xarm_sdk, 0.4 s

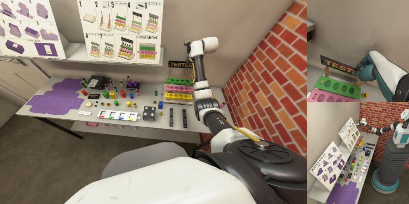R 626 -407 278, 17 16 -97, 89 -44 8, 0, tips 15 40 124, 16 54 126, 6 44 64, -10 43 57, -22 42 52. Base. Head -14 55. Camera 63 -22 711, 55 -14 -82, -24 -97 0
arm.set_servo_cartesian([626.3, -407.1, 277.6, 175.1, -12.8, 64.6])
arm.set_gripper_position(0)
arm.move_thumb(15.2, 40.0, 124.3)
arm.move_index(16.3, 53.5, 125.9)
arm.move_middle(6.5, 44.5, 64.2)
arm.move_ring(-10.0, 42.7, 56.9)
arm.move_little(-21.8, 41.6, 51.5)
base.move(0.0, 0.0, 0.0)
head.move(-14.0, 55.1)

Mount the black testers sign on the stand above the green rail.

arm.set_servo_cartesian([628.2, -407.2, 266.1, 174.5, -13.9, 65.2])
arm.set_gripper_position(2)
arm.move_thumb(16.3, 47.4, 121.7)
arm.move_index(17.4, 46.2, 123.2)
arm.move_middle(6.4, 44.7, 64.8)
arm.move_ring(-10.3, 42.1, 57.1)
arm.move_little(-21.4, 41.6, 51.4)
base.move(0.0, 0.1, 0.0)
